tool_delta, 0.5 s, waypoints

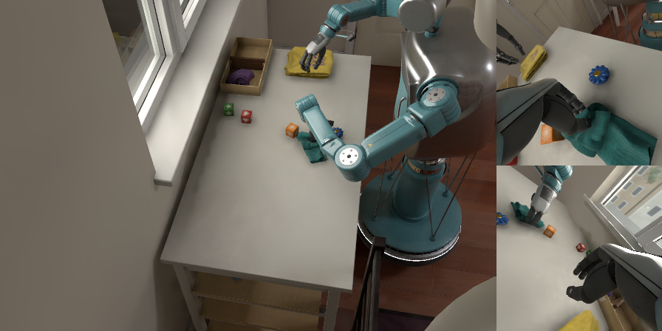R 176 1309 1584, -15 98 -10, -81 -18 -56, 26, tips 15 26 124, 21 67 125, 4 68 126. L 161 1400 1297, -7 98 -18, -29 -19 -94, 7, tips 15 -30 125, 21 -53 126, 4 -52 126. Base. Camera 1423, -4 77 64, 100 6 0

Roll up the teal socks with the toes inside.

R500500500500500500501t500500500i500500500m500500500 L514528461533502473493t505457479i496530484m501515492 B500500500
